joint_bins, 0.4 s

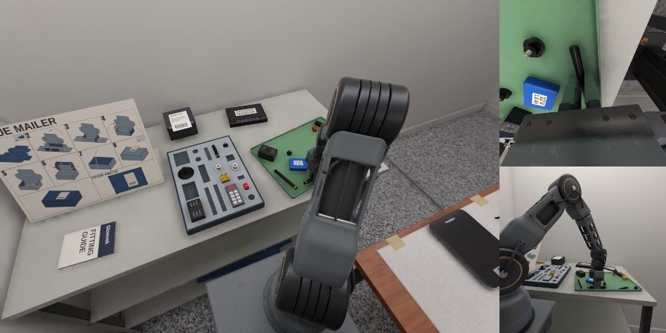R joints 39 32 112 0 36 39, 388 -269 22, 0 0 -100, -98 -20 0, 10. Torso joints 469. Base. Head -21 50. Camera 12 138 672, 60 -23 -77, -36 -93 0

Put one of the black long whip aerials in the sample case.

120 102 134 127 150 126 0 128 128 128 128 128 128
